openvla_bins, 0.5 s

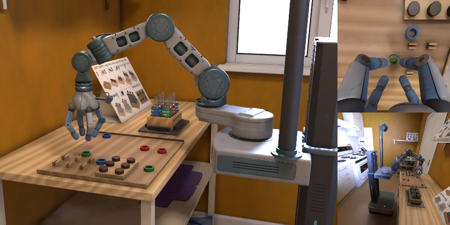R -300 77 1474, -2 97 24, -88 10 -47, 45, tips 0 -32 158, 32 0 158, 0 32 158, -32 0 158. Base. Camera 1331, 1 -97 -25

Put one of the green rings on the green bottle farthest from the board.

128 154 135 128 128 128 71 128 128 128 128 128 128 128 128 128 128 128 128 128 128 128
